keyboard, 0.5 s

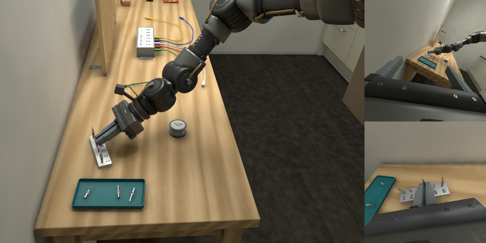R -202 630 740, -78 52 -34, -40 0 92, 6. L -105 481 212, -35 7 94, 92 -15 35, 110. Base. Camera 666, 3 60 80, 100 -5 0

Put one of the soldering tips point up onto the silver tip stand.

R> f5 x6
